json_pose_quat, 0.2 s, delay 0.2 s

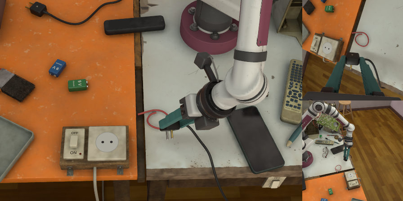R 360 130 107, 9 -46 -89, -76 55 -36, 35. Camera 762 354 874, -45 -32 -83, -62 78 3
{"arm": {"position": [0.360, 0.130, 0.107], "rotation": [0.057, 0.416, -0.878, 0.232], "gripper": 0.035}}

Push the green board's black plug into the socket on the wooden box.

{"arm": {"position": [0.383, 0.107, 0.117], "rotation": [0.108, 0.499, -0.794, 0.329], "gripper": 0.000}}
